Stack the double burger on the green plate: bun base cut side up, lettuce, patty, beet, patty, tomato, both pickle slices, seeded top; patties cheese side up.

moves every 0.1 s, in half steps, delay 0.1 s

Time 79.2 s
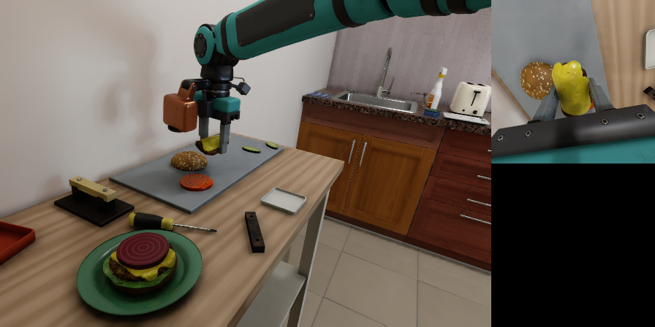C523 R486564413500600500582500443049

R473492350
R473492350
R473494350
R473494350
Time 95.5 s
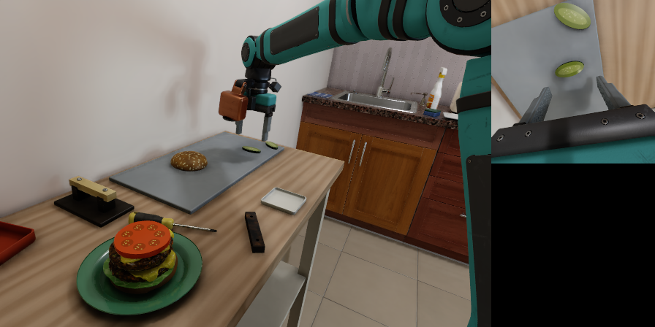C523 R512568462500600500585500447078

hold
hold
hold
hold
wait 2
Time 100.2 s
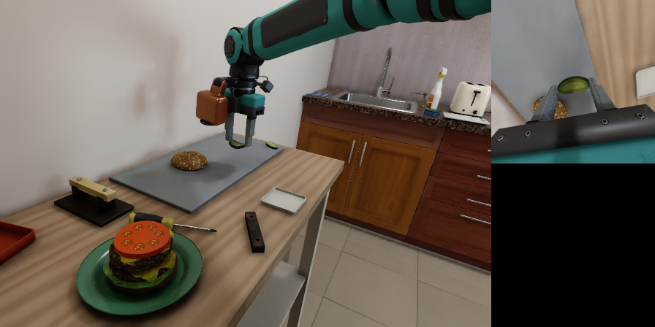C523 R500564429501600500579500439052

R454488356499518502500
R452488355499518502500
R452488355500518500500
R452486355500518500500
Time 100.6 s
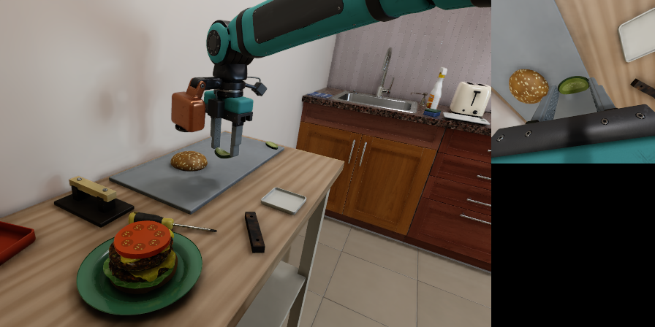C523 R493562406500600501572500431052

R452488355499518502500
R452486355499518502500
R452486355499520502500
R452488355497520501500
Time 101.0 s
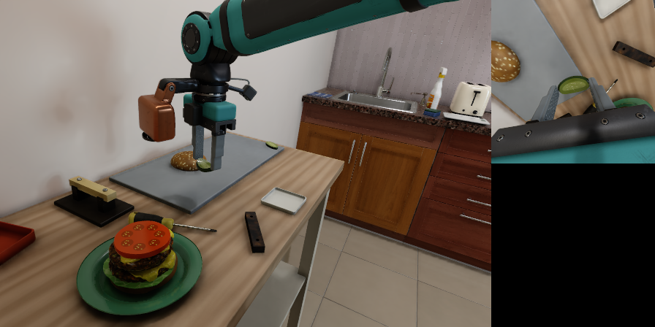C523 R485560383500600501564501424052

R451488357499518502500
R453488358499518502500
R454488360499518502500
R457490367497518501500
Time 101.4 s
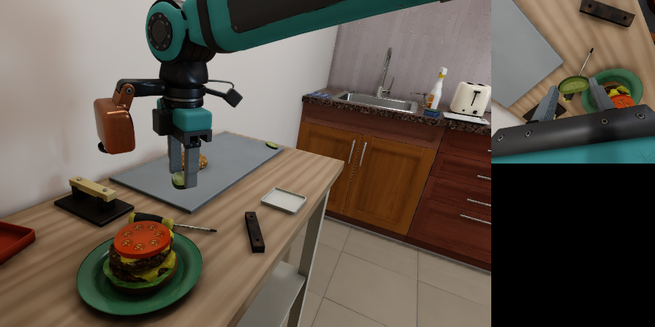C523 R477559360500600501556501417052

R459496376498518499500
R465500391498520499500
R470506407499518502500
R475514428499516502500
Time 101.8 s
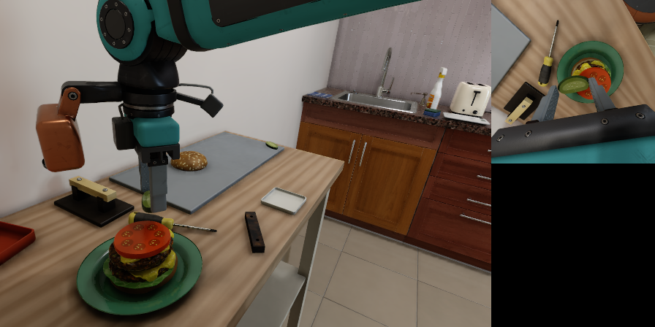C523 R471559341500600501547500412052

R483520446499512502500
R490518468
hold
hold
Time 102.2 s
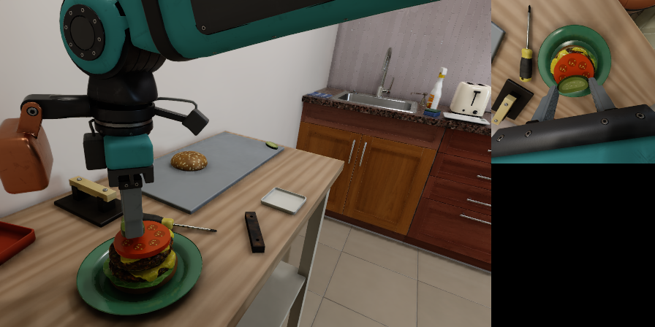C523 R468562333500600501541501409052

hold
R501498498
hold
hold
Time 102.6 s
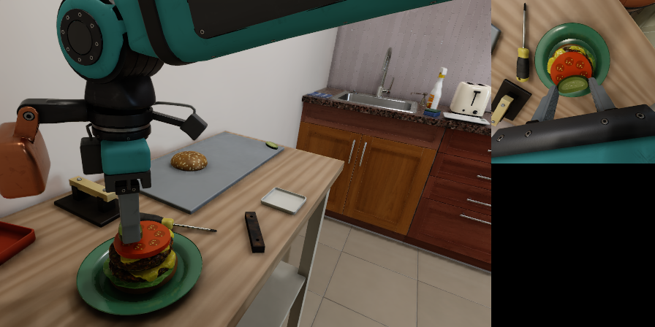C523 R468562332500600500541500409052

R502498501500502500500
hold
hold
R501506498
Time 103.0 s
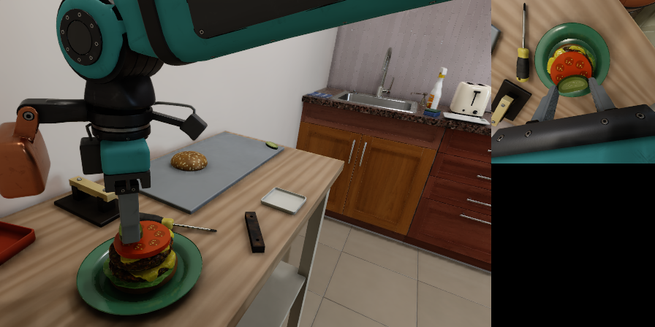C523 R468562333500600500540500409052

R501512498
R501518498
R502516501500500500515
R502510501
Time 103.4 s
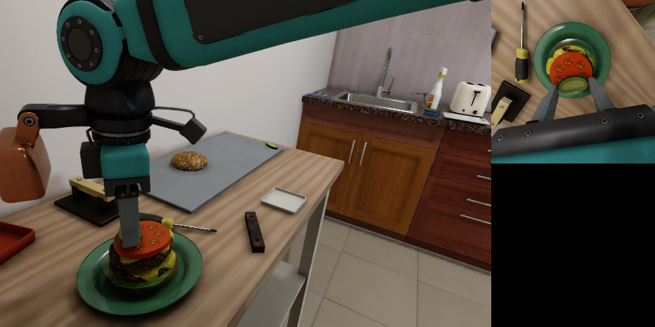C523 R468565332500600500540500409065

hold
hold
hold
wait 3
R502498501
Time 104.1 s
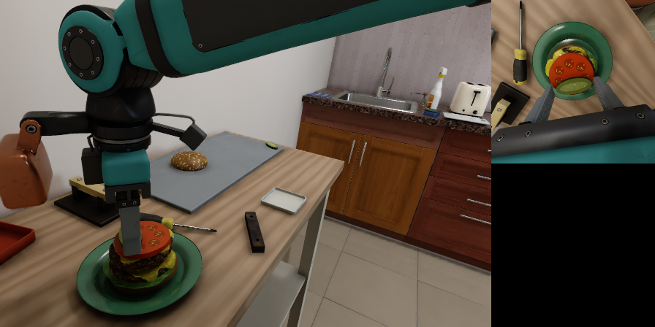C523 R468565333500600500540500408067

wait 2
R504482502
R507466508
R515454528
R526456554
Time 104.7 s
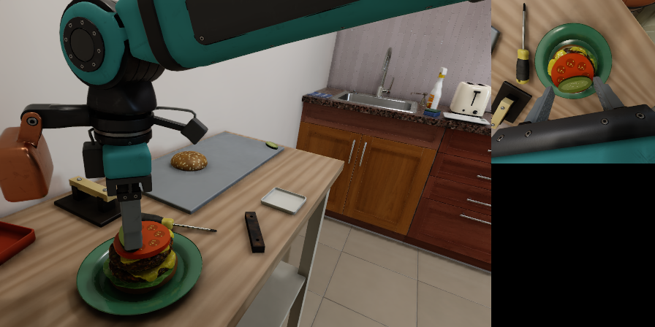C523 R468561334500600500540500408067

R537468583
R547478608500500500503
R554490624
R560498631500502500503
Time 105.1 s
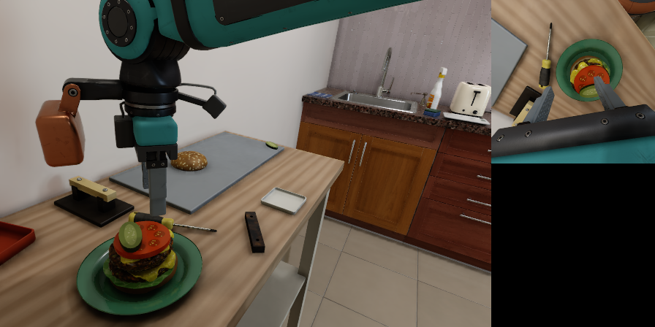C523 R475557349499600500540500409070

R560504634
R561506637
R561508637
R561508637503500499503
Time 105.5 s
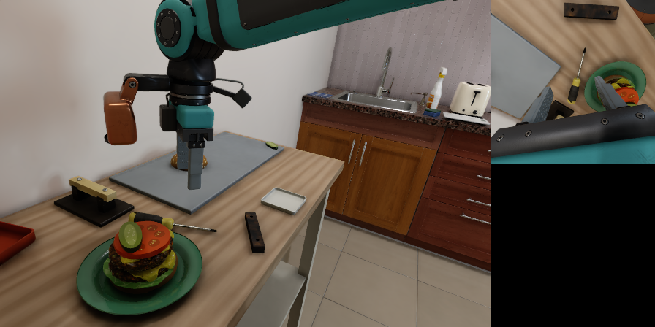C523 R485559374499600499540500408076

R561508637
R559508636
R561508637
R559508636
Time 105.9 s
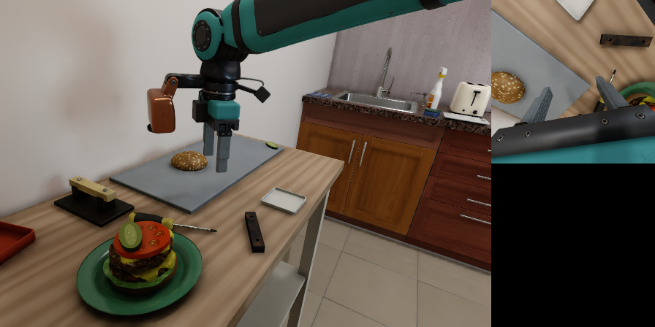C523 R493560393499600500540500408076

R561508637
R559508636501502498500
R560508634
R559508636
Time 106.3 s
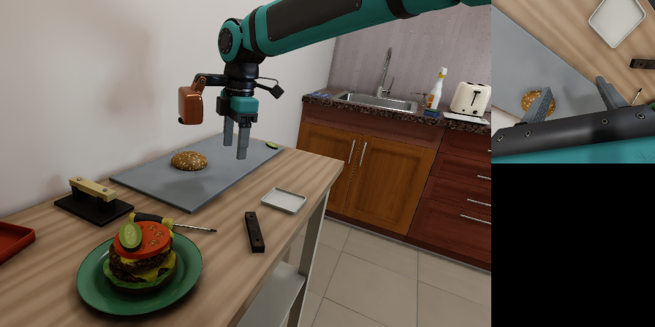C523 R502562415499600499539500408076

R560508634
R560508634
R560508634
R559506636
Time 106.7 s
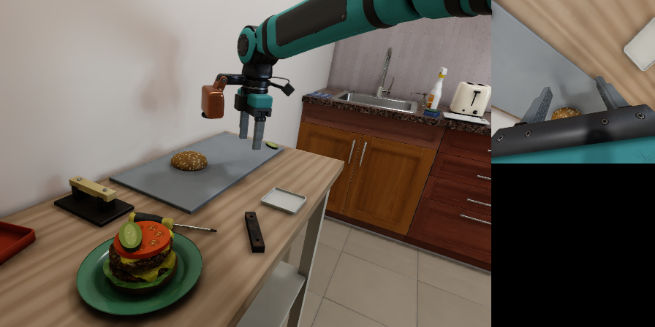C523 R512563436500600499539499408076

R559506636
R560506634
R558508630
R555510622503502499500
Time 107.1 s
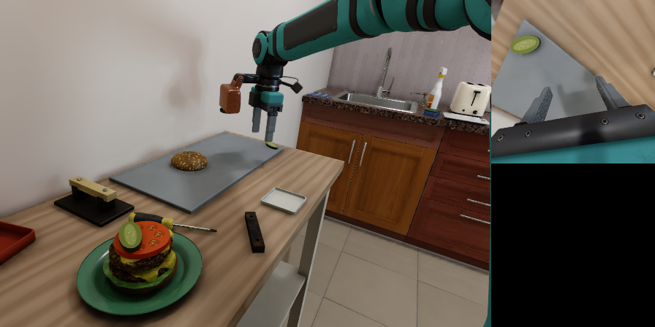C523 R521565458500600499539499408076

R548514609
R543516595
R535518575
R526520554
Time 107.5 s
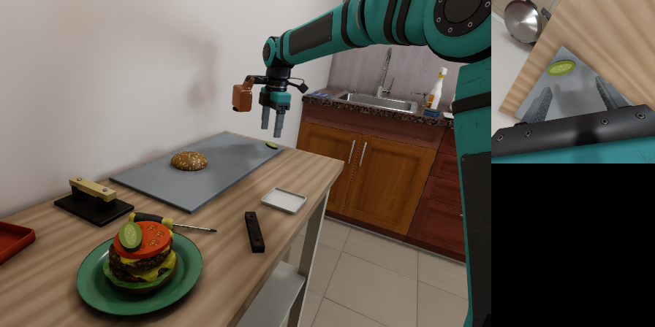C523 R528567475500600500538500408076

R517516532
hold
hold
hold
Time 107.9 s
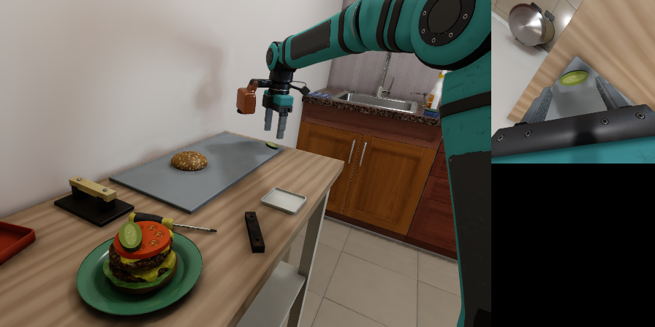C523 R530570479500600500538500408076

hold
R499514497500496500500
R497528496500494500500
R497542496500494500500
R499544497
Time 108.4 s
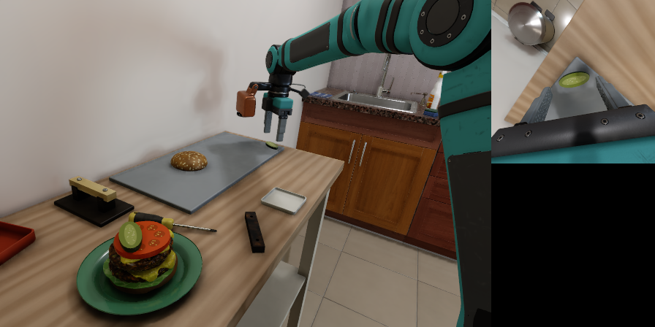C523 R530574479500600500540500408076

R501540498
R501530498
R501516498
R501506498
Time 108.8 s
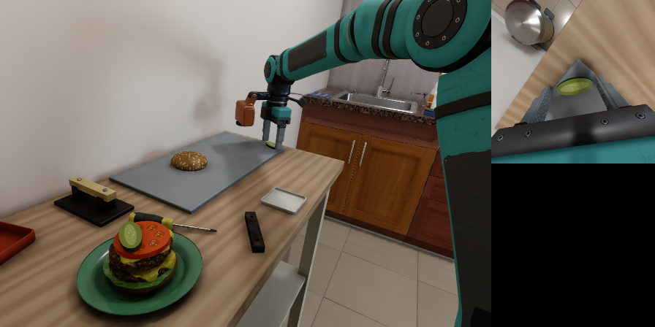C523 R530580479500600500541500409076

hold
R501498498500500500477
hold
hold
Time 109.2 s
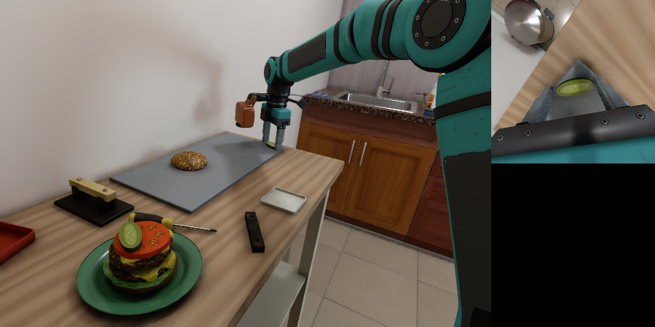C523 R530580479500600500541500409053

R501498498500500500497
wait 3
R502492496
R502486496
R501472498500500500503
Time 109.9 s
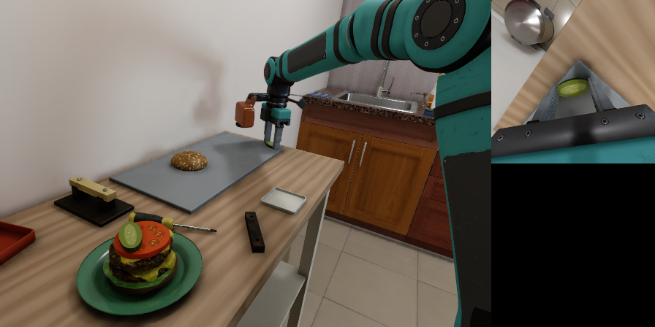C523 R530580479500600500541500409051

R501458498
R501448498
R501446498500500500497
R502458496
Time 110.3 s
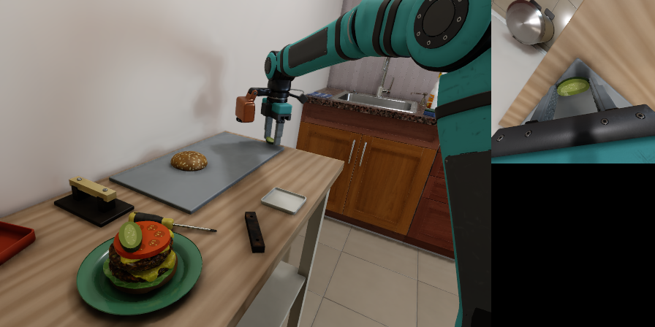C523 R530574479500600500541500409054

hold
hold
hold
hold
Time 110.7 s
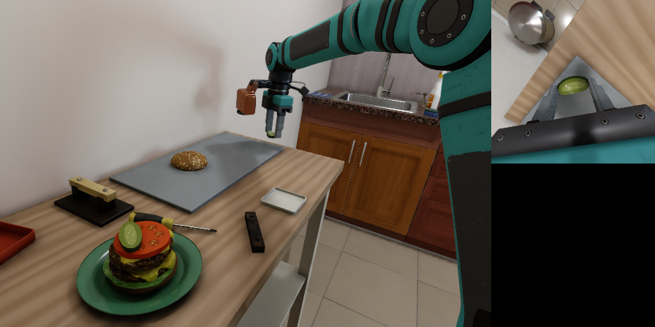C523 R530570479500600500541500409051

hold
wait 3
R499496497
hold
hold
